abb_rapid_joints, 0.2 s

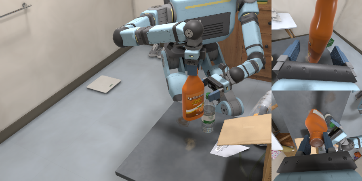R joints 97 41 -80 80 -87 104 -17, 688 -311 389, 0 0 -100, -84 54 0, 38. L joints 51 -11 -44 65 -102 42 -47, 679 -257 261, 20 -97 -17, -98 -20 0, 94. Torso joints 230. Camera 1666 -702 979, -83 12 -54, 21 97 -11
T_ROB_R: MoveAbsJ [96.6,40.8,-80.3,80.2,-87.4,104.4,-17.2], vmax, fine, tool0;
T_ROB_R: g_MoveTo 38.4;
T_ROB_L: MoveAbsJ [51.4,-11.4,-43.9,64.9,-102.1,41.5,-46.5], vmax, fine, tool0;
T_ROB_L: g_MoveTo 94.0;
Set_torso [229.6];

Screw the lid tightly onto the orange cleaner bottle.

T_ROB_R: MoveAbsJ [96.8,40.8,-80.3,80.3,-87.3,104.6,-17.1], vmax, fine, tool0;
T_ROB_R: g_MoveTo 28.5;
T_ROB_L: MoveAbsJ [52.8,-14.6,-43.9,60.0,-101.6,40.3,-48.8], vmax, fine, tool0;
Set_torso [230.6];
